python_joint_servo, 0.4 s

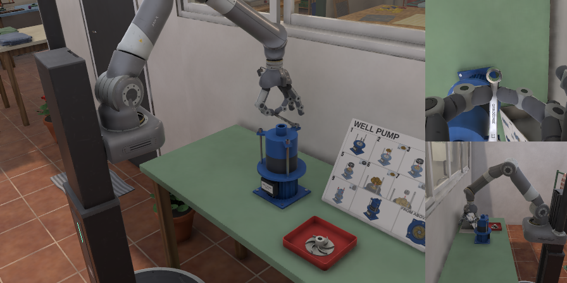R joints -15 35 -32 101 4 60 -35, 596 -97 245, -3 -3 -100, 99 -11 -3, 4, tips 0 -17 158, 30 95 176, 0 10 160, -30 95 176. Torso joints 840. Camera -330 -1245 891, 44 78 -45, 85 -53 -8
arm.servo_j([-0.266, 0.610, -0.559, 1.767, 0.077, 1.048, -0.617])
arm.gripper.move(0.004)
arm.move_thumb(0.000, -0.017, 0.158)
arm.move_index(0.030, 0.095, 0.176)
arm.move_middle(0.000, 0.010, 0.160)
arm.move_ring(-0.030, 0.095, 0.176)
torso.move(0.840)

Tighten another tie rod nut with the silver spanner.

arm.servo_j([-0.280, 0.696, -0.621, 1.655, 0.130, 1.128, -0.459])
arm.gripper.move(0.000)
arm.move_thumb(0.000, -0.012, 0.155)
arm.move_middle(0.000, 0.004, 0.157)
